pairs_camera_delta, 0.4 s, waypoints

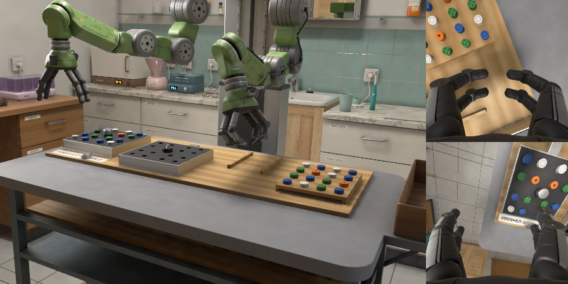R -479 -143 1428, -3 97 24, 97 8 -21, 126, tips 18 -74 147, 18 74 147, -18 74 147, -18 -74 147. L 91 12 1145, 19 98 -5, -78 13 -61, 28, tips 18 22 131, 18 -22 131, -18 -22 131, -18 22 130. Base. Camera 390, 3 -97 -24

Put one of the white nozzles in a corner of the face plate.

R: position x=+0 y=+0 z=+0 rotation rx=+0.0 ry=+0.0 rz=+0.1 | L: position x=+124 y=+35 z=-85 rotation rx=-1.6 ry=+19.2 rz=+4.1 grip=+1 thumb thumb_x=+0 thumb_y=+1 thumb_z=+0 index index_x=+0 index_y=+0 index_z=+0 middle middle_x=+0 middle_y=+1 middle_z=-1 ring ring_x=+0 ring_y=+0 ring_z=+0 | base forward=+0 left=+0 turn_left=+0.0
